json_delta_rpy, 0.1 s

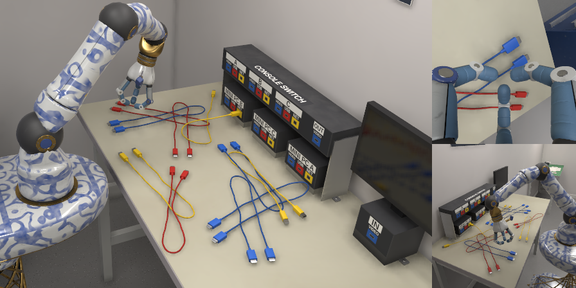R 395 260 82, -32 0 -95, -50 85 17, 19, tips 0 -18 133, 15 9 133, -15 9 132. Base. Camera -122 -1173 909, 43 73 -53, 88 -47 7

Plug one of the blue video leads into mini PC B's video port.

{"arm": {"position": {"x": -4.6, "y": -1.3, "z": -13.0}, "rotation": {"roll": 0.1, "pitch": 2.3, "yaw": 0.2}}}
